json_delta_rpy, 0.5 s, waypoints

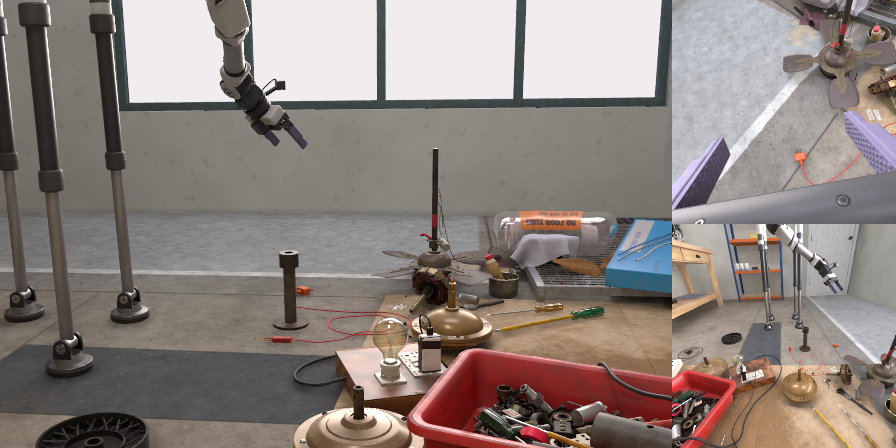R 518 368 433, 48 52 -71, 74 -67 1, 110. Camera 870 -1581 627, -11 97 -21, 99 11 -2

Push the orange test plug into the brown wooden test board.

{"arm": {"position": {"x": -0.2, "y": 0.2, "z": -129.0}}}
